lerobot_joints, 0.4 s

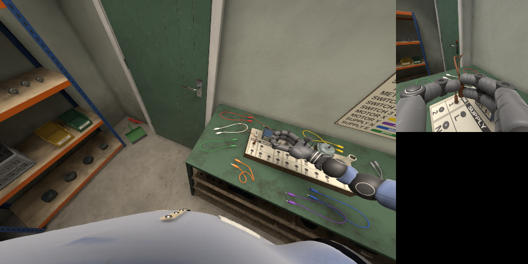R joints 71 87 -115 127 19 8 156, 622 -306 181, 67 72 -21, 72 -69 -8, 1, tips 0 -15 159, 15 5 160, -15 13 161. Torso joints 785. Base. Camera 126 5 754, 61 12 -79, 19 -98 -1
{"j1.pos": 71.0, "j2.pos": 86.5, "j3.pos": -114.9, "j4.pos": 127.2, "j5.pos": 19.1, "j6.pos": 7.6, "j7.pos": 156.1, "grip.pos": 1, "thumb_x.pos": 0.0, "thumb_y.pos": -14.8, "thumb_z.pos": 158.8, "index_x.pos": 15.2, "index_y.pos": 5.3, "index_z.pos": 159.8, "middle_x.pos": -15.2, "middle_y.pos": 13.0, "middle_z.pos": 161.0, "t1.pos": 784.5, "forward.pos": 0.0, "left.pos": 0.0, "turn_left.pos": 0.0}

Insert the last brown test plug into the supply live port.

{"j1.pos": 64.7, "j2.pos": 76.8, "j3.pos": -123.9, "j4.pos": 123.8, "j5.pos": 43.5, "j6.pos": 0.0, "j7.pos": 150.8, "grip.pos": 0, "thumb_x.pos": 0.0, "thumb_y.pos": -9.2, "thumb_z.pos": 156.2, "index_x.pos": 15.2, "index_y.pos": 0.8, "index_z.pos": 156.9, "middle_x.pos": -15.2, "middle_y.pos": 6.3, "middle_z.pos": 157.7, "t1.pos": 784.9, "forward.pos": -0.1, "left.pos": -0.1, "turn_left.pos": -0.1}
